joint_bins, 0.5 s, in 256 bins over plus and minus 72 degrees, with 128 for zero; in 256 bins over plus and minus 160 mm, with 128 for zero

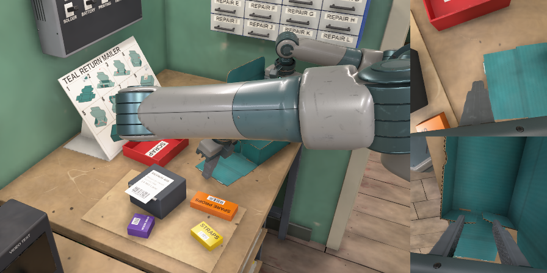R joints 48 32 -51 89 51 -102 -56, 634 -266 78, 0 -7 -100, 99 12 -1, 56. L joints 74 27 -110 102 50 -68 96, 592 116 23, 29 4 -96, 12 -99 0, 0. Torso joints 841. Base. Camera -111 738 794, 63 -54 -56, -65 -76 2

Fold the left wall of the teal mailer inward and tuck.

128 128 128 128 128 128 128 115 127 126 129 126 128 128 128 0 128 128 128 128
